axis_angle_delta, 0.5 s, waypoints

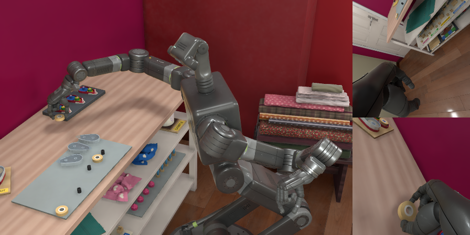R 640 -325 897, 0 0 -100, 99 13 0, 24, tips 15 19 124, 15 73 125, 6 43 68, -10 41 60, -21 40 54. L -121 463 921, 11 40 -91, -97 26 0, 12, tips 15 -27 124, 16 -65 126, 7 -44 74, -10 -40 66, -21 -39 59. Base. Camera 401 1533 1941, -13 -85 -51, -99 16 -1

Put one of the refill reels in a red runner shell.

right position: 1.8 -12.9 -0.3; rotation: -0.97 0.13 -0.21 0.2; gripper: 1.0; thumb: 0.0 0.6 -0.1; index: 0.1 -0.6 -0.1; middle: 0.0 0.0 0.0; ring: 0.0 0.0 0.0; little: 0.0 0.0 0.0
left position: 0.0 0.1 0.0; gripper: 1.2; thumb: 0.0 0.0 0.0; index: 0.0 0.0 0.0; middle: 0.0 0.0 -0.1; ring: 0.0 0.0 0.0; little: 0.1 0.0 -0.1
base: 0.0 0.0 0.0
